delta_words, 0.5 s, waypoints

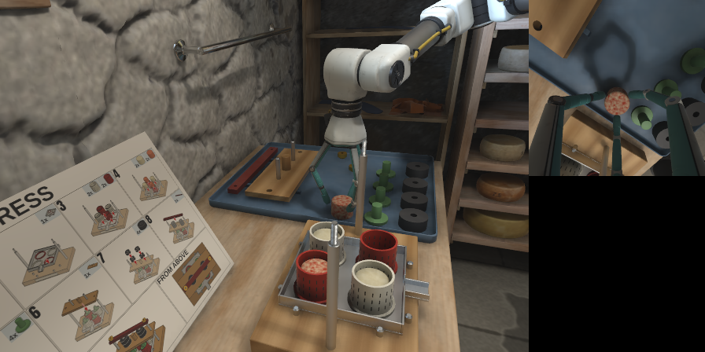R 154 409 698, 0 100 0, 97 0 -25, 52, tips 0 -32 199, 28 16 199, -28 16 199. Base. Camera 453, -3 43 90, 100 6 0

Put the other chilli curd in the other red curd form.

R down 2 tipaway 0 close 21t500508499i490495498m509494498 B500500500
